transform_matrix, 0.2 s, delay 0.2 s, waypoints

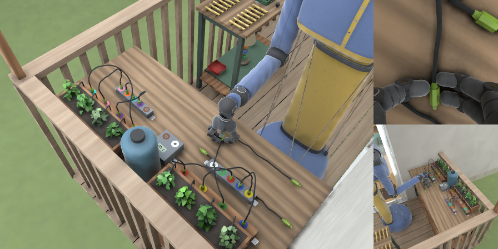R 628 -162 822, 1 0 -100, 43 -90 0, 11, tips 0 -20 158, 15 9 160, -15 17 159. Base. Camera 1377 342 2195, -41 -41 -81, -70 71 0
matrix: 0.905 0.426 0.014 0.628 0.426 -0.905 0.002 -0.162 0.014 0.004 -1.000 0.822; gripper: 0.011; thumb: 0.000 -0.020 0.158; index: 0.015 0.009 0.160; middle: -0.015 0.017 0.159
base: 0.000 0.000 0.000

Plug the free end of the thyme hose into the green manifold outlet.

matrix: 0.904 0.427 0.013 0.628 0.427 -0.904 0.002 -0.162 0.012 0.003 -1.000 0.820; gripper: 0.000; thumb: 0.000 -0.002 0.149; index: 0.015 -0.004 0.152; middle: -0.015 0.004 0.153
